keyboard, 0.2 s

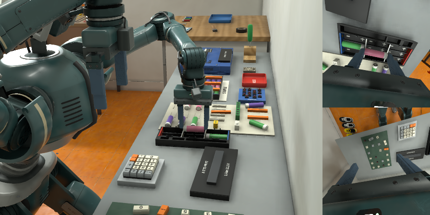R -101 250 680, 0 100 0, 22 0 98, 110. L 78 524 1091, 0 100 -1, -98 0 21, 64. Base. Camera 577, -2 39 92, 100 4 0

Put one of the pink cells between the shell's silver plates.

L> f4 x10
